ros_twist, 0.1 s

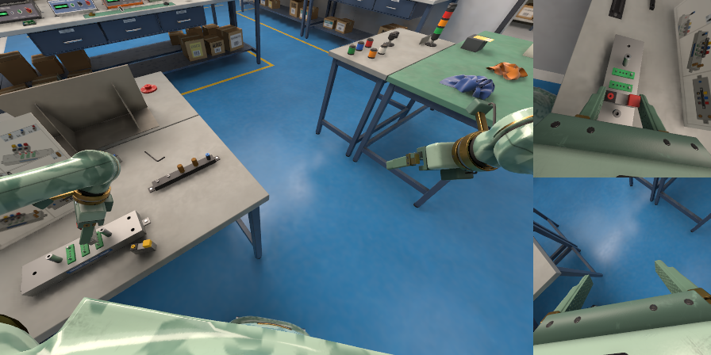R 511 -297 241, 54 12 -83, 20 -98 -1, 110. L 283 524 97, -43 44 -79, 71 70 0, 55. Base. Camera 136 11 601, 61 9 -78, 15 -99 0

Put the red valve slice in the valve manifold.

right_twist: {linear: {x: 0.000, y: 0.000, z: 0.000}, angular: {x: 0.00, y: 0.00, z: 0.00}}
right_gripper: {position: 0.110}
left_twist: {linear: {x: 0.000, y: 0.000, z: 0.000}, angular: {x: 0.00, y: 0.00, z: 0.00}}
left_gripper: {position: 0.045}
cmd_vel: {linear: {x: 0.000, y: 0.000}, angular: {z: 0.00}}
